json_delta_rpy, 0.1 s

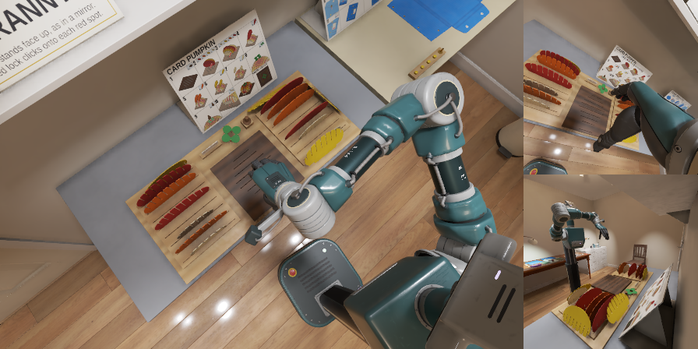R 424 127 416, 0 0 -100, 100 0 0, 96, tips 15 -12 123, 21 106 124, 4 106 125, -13 107 122, -28 104 102. Base. Camera 306 223 1082, 23 -16 -96, -54 -84 1

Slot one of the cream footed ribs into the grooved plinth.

{"base": {"forward": 9.6, "left": 25.7, "turn_left": 1.5}}
